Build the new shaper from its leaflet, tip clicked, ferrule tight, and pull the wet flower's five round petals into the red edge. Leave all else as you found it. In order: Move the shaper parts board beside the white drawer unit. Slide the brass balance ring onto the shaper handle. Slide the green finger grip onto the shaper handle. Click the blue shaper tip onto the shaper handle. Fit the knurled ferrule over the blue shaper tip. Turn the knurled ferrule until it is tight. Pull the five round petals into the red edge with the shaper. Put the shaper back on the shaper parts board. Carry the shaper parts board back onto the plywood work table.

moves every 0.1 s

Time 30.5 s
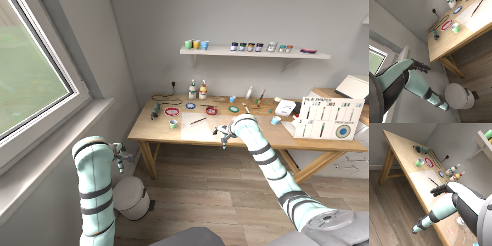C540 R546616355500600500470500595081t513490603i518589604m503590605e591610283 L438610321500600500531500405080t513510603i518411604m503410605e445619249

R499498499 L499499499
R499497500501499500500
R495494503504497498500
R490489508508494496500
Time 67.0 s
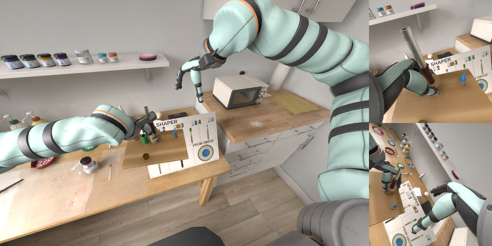C540 R503542338496600504432495573081t513490603i518589604m503590605e590520312 L473580330549585518544493411029t508479607i520439608m503435609e391552275

B500490500
B500481501
B500473501
B500465500
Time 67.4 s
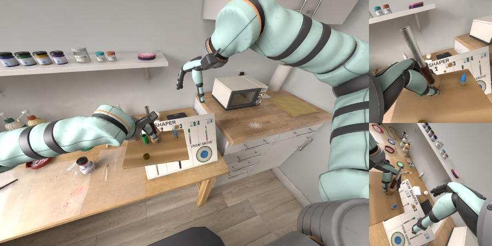C540 R504542337497600504432495574081t513490603i518589604m503590605e597520311 L475580329550585518544492411029t508479607i520439608m503435609e399552276

B500458500
B500451500
B501445500
B501441500
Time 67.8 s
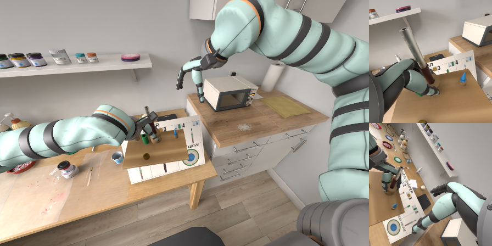C540 R504542337497600504432495574081t513490603i518589604m503590605e596520312 L475580329550585518544493411029t508479607i520439608m503435609e397552276

B500437501
B500433501
B500431500
B500430500
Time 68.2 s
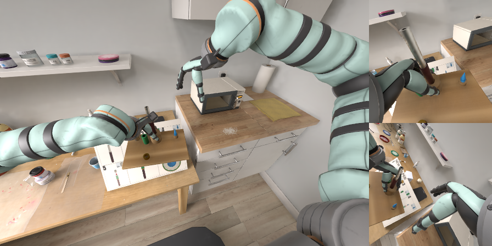C540 R504542337497600504432495574081t513490603i518589604m503590605e593520311 L475580329550585518544493411029t508479607i520439608m503435609e394552275

B500430500
B500431500
B500433501
B500436501
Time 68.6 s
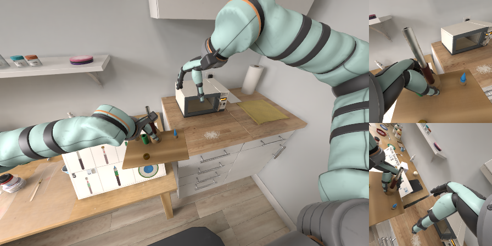C540 R504542337496600504432495574081t513490603i518589604m503590605e592520310 L474580329550585517544493411029t508479607i520439608m503435609e393552274

B500440500
B500445500
B500451500
B500457500
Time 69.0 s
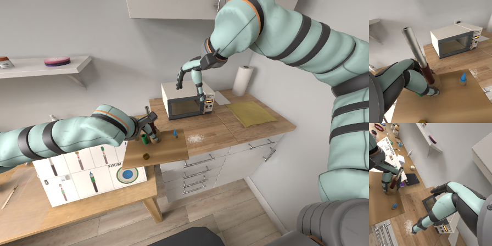C540 R504542337496600504432495573081t513490603i518589604m503590605e591520310 L474580329550585518544493411029t508479607i520439608m503435609e392552274

B500464500
B500472501
B500480501
B500488500
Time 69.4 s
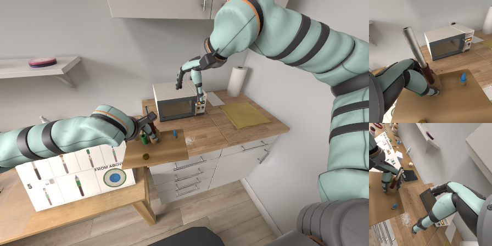C540 R503542337496600504432495574081t513490603i518589604m503590605e590520310 L474580329550585518544493411029t508479607i520439608m503435609e392552274

B501495500
B505493500
B511484500
B518474500
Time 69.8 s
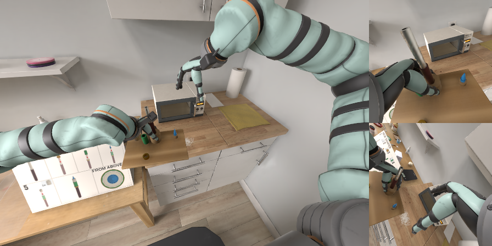C540 R504541338497600504432495573081t513490603i518589604m503590605e595520313 L475580330550585518544493411029t508479607i520439608m503435609e396552277

B525465500
B530458500
B533453500
B535449500
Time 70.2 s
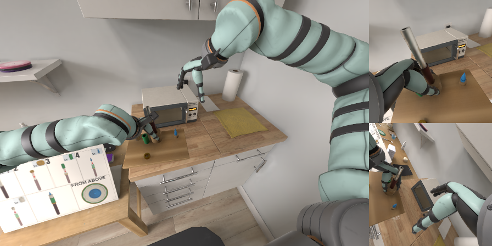C540 R504542338496600504432495574081t513490603i518589604m503590605e592520311 L475580329550585517544492411029t508479607i520439608m503435609e394552275

B536448500
B536450500
B533454500
B529459500
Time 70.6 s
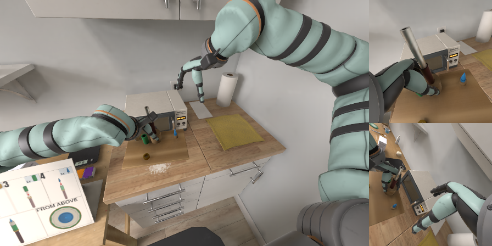C540 R504542337496600504432495574081t513490603i518589604m503590605e592520310 L474580329550585517544492411029t508479607i520439608m503435609e393552274

B524466500
B517475500
B510485500
hold
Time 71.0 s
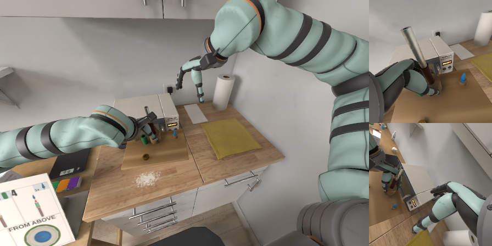C540 R503542336496600503432495574081t513490603i518589604m503590605e591520309 L474580328549585517544492411029t508479607i520439608m503435609e392551272

hold
hold
hold
hold
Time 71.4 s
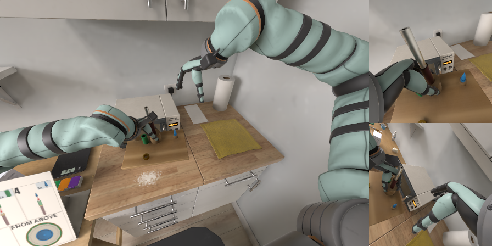C540 R504541337497600504432495573081t513490603i518589604m503590605e593520311 L475580329550585518544493411029t508479607i520439608m503435609e394552276

hold
hold
hold
hold
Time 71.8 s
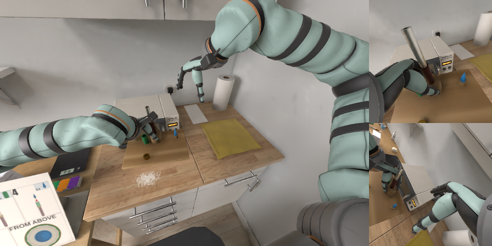C540 R504542337497600504432495574081t513490603i518589604m503590605e592520310 L475580329550585517544492411029t508479607i520439608m503435609e393552274

hold
L500504498500499500500
L501512499499499500500
L501517498499498501500
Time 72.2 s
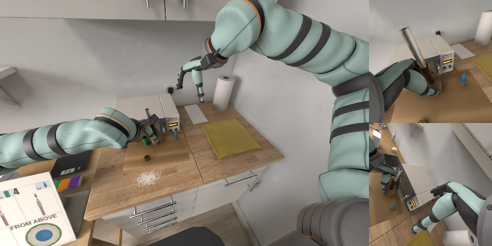C540 R504542337497600504432495574081t513490603i518589604m503590605e592520311 L475582329550585518545492411029t508479607i520439608m503435609e394553275

L501520498499497501500
L502523497498497501500
L502526497498497501500
L501527497499497501500
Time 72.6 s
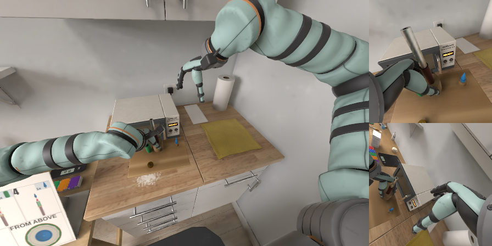C540 R504542337497600504432495574081t513490603i518589604m503590605e592520311 L476594329548586518549491413029t508479607i520439608m503435609e396560276

L501528497499497501500
L502527497498496501500
L502526497498497501500
L501523497499497501500
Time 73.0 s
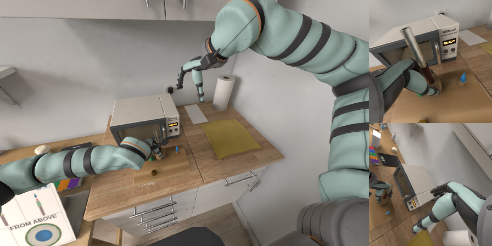C540 R504542337497600504432495574081t513490603i518589604m503590605e592520311 L476607328545587518553490416029t508479607i520439608m503435609e399568276

L501520497499497500500
L500516498499498500500
L501511498
L500508498500499501500
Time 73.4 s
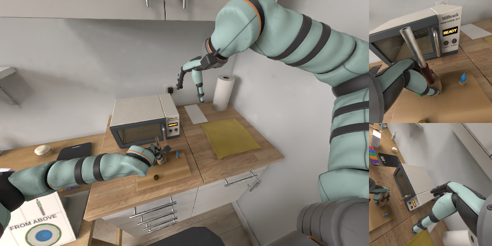C540 R504542337497600504432495574081t513490603i518589604m503590605e592520311 L477615328545588519556489418029t508479607i520439608m503435609e400573275

L500505499
L500503499
L499503498
L499503498
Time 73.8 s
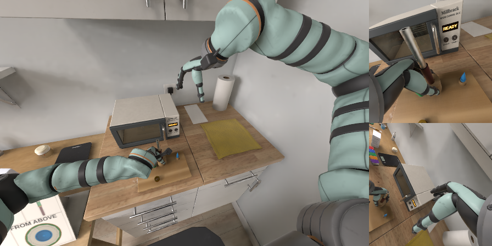C540 R504542337497600504432495574081t513490603i518589604m503590605e592520311 L477618328544588519557490418029t508479607i520439608m503435609e401575275

L500503499
L500502499
L500502498
hold
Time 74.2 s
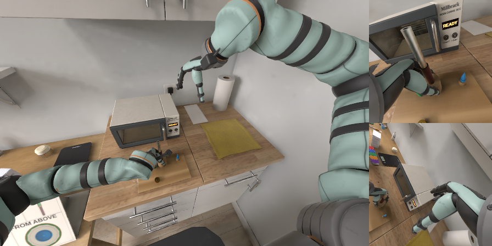C540 R504542337497600504432495574081t513490603i518589604m503590605e592520311 L477620328544588519557490418029t508479607i520439608m503435609e401576274

hold
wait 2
L499499499t503479495i499508499m501512497
L499498499t501493499i500503500m500504499
L496493498t500501500i500499500m500499500
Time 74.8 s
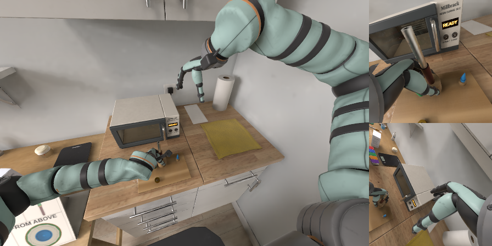C540 R504542337497600504432495574081t513490603i518589604m503590605e592520311 L477620328544588519557490418030t508480607i521439608m503435609e401576274

L493486496t500501500i500499500m500499500
L490479494t500501500i499498500m500498500
R499499497 L487474493t500502499i500498499m500498499e486481497
R498505494 L485470493500500499500t501505499i499497499m500497499e484477496
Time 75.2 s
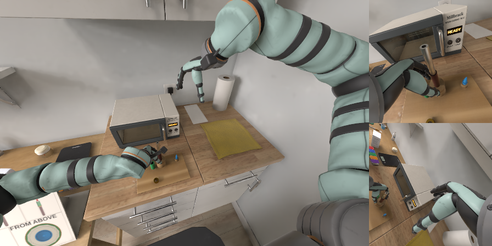C540 R504542337497600504432495574081t513490603i518589604m503590605e592520311 L473612326544588519557490418034t508482606i521437608m503432609e397571273

R496512491 L483468492501500498500t503506498i498496498m500496497
R495518487499500499500 L479470490504500495500t504508498i498494498m501493497
R493523484498500498500 L474473489508500490500t503511499i498491499m501489498
R492526481 L467478488513500483500t502510499i499491499
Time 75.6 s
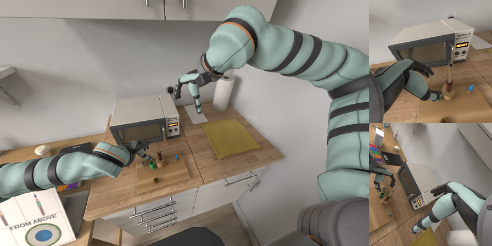C540 R502550332498600503432497574081t513490603i518589604m503590605e591522312 L464599322551582525556490418049t511490604i519430606m503425606e385565264

R491528480499500499500 L462482486518499477500m500496500
R491528480498500499500 L460485484521499474500t501503500i500498500m500502500
R492527481498500498500 L461487485522500473500m500504500
R494525483 L466489486520500476500m500504499e491529425
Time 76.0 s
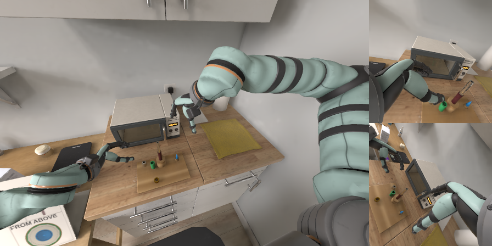C540 R499563324500600501433500574081t513490603i518589604m503590605e589526316 L448591318575548545554494416060t512497604i518425606m504423606e371571232

R496521487499500499500 L470490488518500479500t500499500e504539435
R498515491 L475492491516499482500m500501500e511537448
R499509494 L480494493513499485500
R500504496 L485496494509499488500
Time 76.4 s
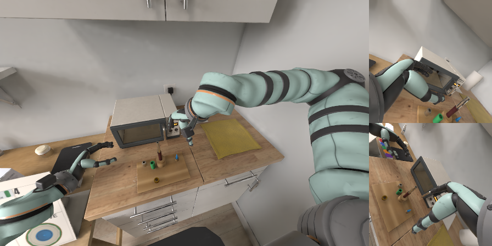C540 R497571320501600500433501574081t513490603i518589604m503590605e586529318 L437587314584516552553499415058t513496604i518425606m503425605e373584210

L490498496506499492500
L496498498
L499499499
L500499499501500499500
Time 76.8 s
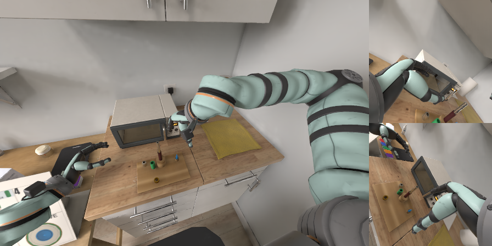C540 R497571320501600500432501574081t513490603i518589604m503590605e586529318 L434586313584508553553500415058t513496604i518425606m503425605e376589206

hold
L501499499
hold
hold
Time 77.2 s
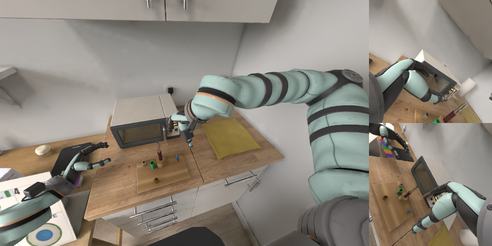C540 R497571320501600500433501574081t513490603i518589604m503590605e586529318 L434586313584507553553500415058t513496604i518425606m503425605e376589205

hold
hold
L501499500
L502499500
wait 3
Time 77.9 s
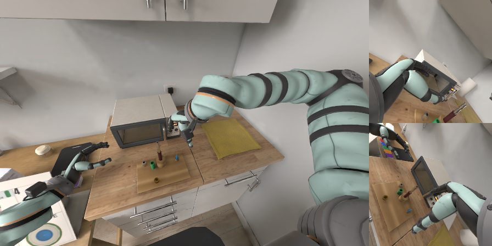C540 R497571320501600500433501574081t513490603i518589604m503590605e586529318 L434587313584507553553500415058t513496604i518425606m503425605e376590206

R497506497500499500500t500505501i500495501m500494500 L505505498t500494500i500504500m500506500
R493514495500498500500t500511501i500489501m500489500 L510513496t500488500i500510500m500511500
R490522493500497500500t500511501i500488501m500488500 L514520494i500510500m500512500
R487528492500495500500t500512500i500489500m500488500 L516525493t500496500i500509500m500505500
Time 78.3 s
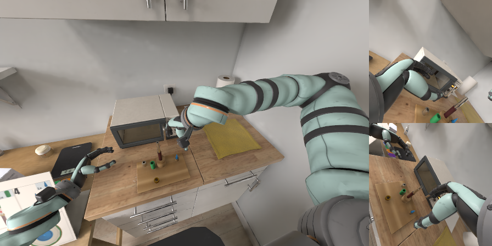C540 R494577318501600499431501572068t513499605i518579606m504580605e582532321 L438592312584506553553500415040t513487604i518433606m504434605e380596204

R483536490500494500500t500512500i500489500m500488500 L516526493500499500500t500497500m500504500
R480543488500493500500t500512500i500489500m500488500 L515523494
R478547487500492501500t500512500i500489500m500488500 L512516495t501490499i499507499m500505499
R477549486500492501500t500506500i500497500m500499500 L508510496t500501500i500501500m500501500
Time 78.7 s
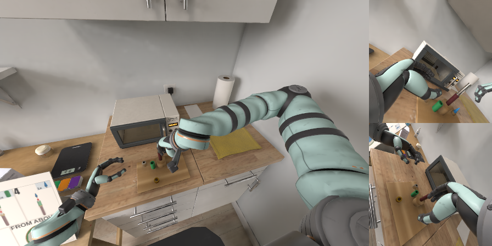C540 R485596314501600499423502564041t513512605i518566606m504566605e572544326 L444602310584506554554500416031t513483604i518439606m504438605e389605201

R479546487500493501500t500499500i500498500m500499500 L504504498t500501500i500499500
R482540489500493501500t500502500i500497500m500498500 L501501499
R485532491500494500500t500507499i500493499m500495499e484529500 Lm500499500
R488525492501496500500t500501500i500498500m500498500e487523500
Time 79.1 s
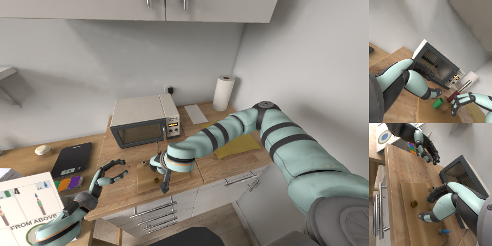C540 R477614309502600499417502556033t513516605i518561605m504563605e563557327 L445604309584506554554500416032t513484604i518438606m504439605e390606200

R492518494501497501500t500504500i500497500m500498500e489509500
R496510497500498501500t500499500i500502500e492497501 L501498499
R499504498m500499500e495494501
R500501499
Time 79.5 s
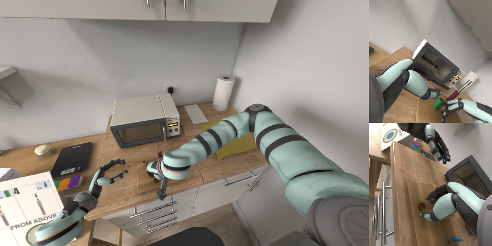C540 R474620308501600499416501553030t513518604i518560605m504561605e559558327 L445604309584506554554500416033t513484604i518438606m504438605e390606200

hold
hold
hold
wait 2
R499504501e494494501
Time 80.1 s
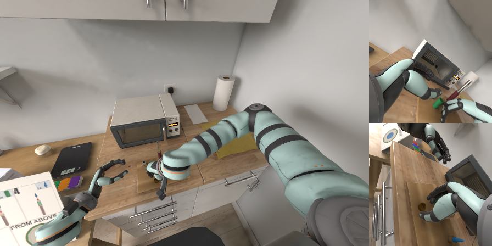C540 R474621308501600499416501553032t513517604i518562605m504561605e559558327 L445604309584506554554500416033t513484604i518438606m504438605e390606200

R496510501e486484502
R495511499500499501500e475467502
R499508501500499500500e471454500
R503504502e480468498
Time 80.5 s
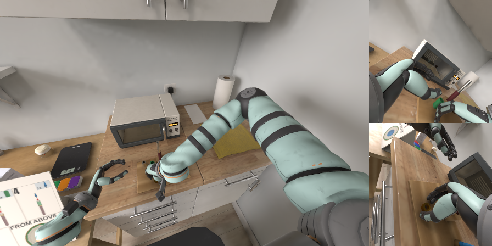C540 R473625309501600500415501553032t513517604i518562605m504561605e549545328 L445604309584506554554500416033t513484604i518438606m504438605e390606200

hold
R502498499500501500500
hold
hold
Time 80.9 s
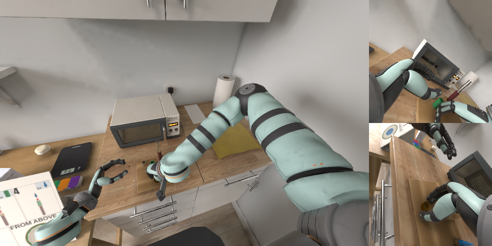C540 R473625309501600499416501554032t513517604i518562605m504561605e547542328 L445604309584506554554500416033t513484604i518438606m504438605e390606200

Rt500506500i500497500m500497500
R500499499t499505500i501497500m499495499
Rt500507500i501494499m500494498
Rt501507500i501494499m500494498
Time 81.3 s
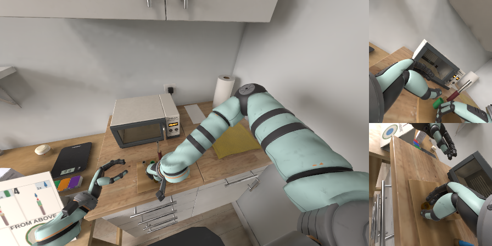C540 R473625309501600499416501554021t513523604i519557605m503556604e547542328 L445604309584506554554500416033t513484604i518438606m504438605e390606200

Rt501507500i500494499m500494498
Rt501507499i500494498m500494497
Rt501509498i500494498m500495497
Rt500509498m501495497
